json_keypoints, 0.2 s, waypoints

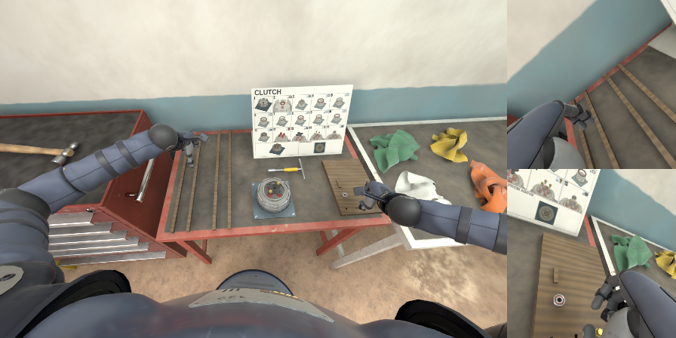R 445 -358 874, 9 5 -99, 93 -37 7, 10, tips 17 29 106, 18 65 107, 7 43 74, -10 40 66, -22 39 59. L 560 277 928, 0 0 -100, -99 -15 0, 84, tips 15 3 125, 24 -97 126, 6 -97 125, -10 -40 66, -22 -39 60. Base. Camera 122 6 1475, 58 5 -82, 8 -100 0
{"right": {"points": [433.2, -364.8, 993.3, 430.6, -352.8, 873.0, 458.5, -363.8, 875.1], "thumb": [17.4, 29.1, 106.3], "index": [17.9, 65.1, 107.4], "middle": [6.6, 43.2, 74.4], "ring": [-9.7, 40.4, 65.7], "little": [-21.6, 38.8, 59.0]}, "left": {"points": [560.5, 277.1, 1048.4, 508.8, 269.1, 928.5, 612.1, 284.4, 928.4], "thumb": [14.7, 2.7, 124.5], "index": [23.8, -96.6, 125.5], "middle": [6.3, -96.8, 125.4], "ring": [-9.9, -40.3, 66.0], "little": [-21.6, -39.4, 59.6]}, "base": [0.0, 0.0, 0.000]}

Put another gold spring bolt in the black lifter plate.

{"right": {"points": [433.7, -400.4, 976.9, 430.9, -388.1, 856.6, 459.2, -399.1, 858.7], "thumb": [17.4, 29.2, 106.3], "middle": [6.6, 43.3, 73.7], "ring": [-9.8, 40.4, 65.6], "little": [-21.4, 38.8, 59.0]}, "left": {"points": [560.5, 277.0, 1048.2, 509.0, 269.1, 928.3, 611.8, 284.3, 928.2], "thumb": [14.7, 2.2, 124.6], "index": [23.7, -95.8, 125.6], "middle": [6.2, -96.7, 125.4], "ring": [-9.9, -40.3, 65.7], "little": [-21.5, -39.4, 59.4]}, "base": [0.1, 0.0, 0.000]}
